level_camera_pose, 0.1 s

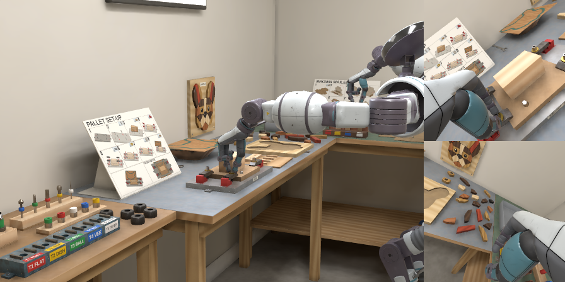R 739 331 2927, 0 100 0, -75 1 66, 14, tips 22 34 153, 23 82 155, 8 55 93. L 69 481 2058, -1 100 0, 81 1 -59, 0, tips 23 -46 153, 24 -72 154, 8 -54 87. Base. Camera 555, 0 18 98, 100 1 0
R685583982500600500425501566014t500500500i500500500m500500500 L517620764499600500581501441000t500500500i500500500m500500500 B500500500

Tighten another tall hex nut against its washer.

Rm500500499 L517620765500600500569500428000t503465484i506535483m500500497
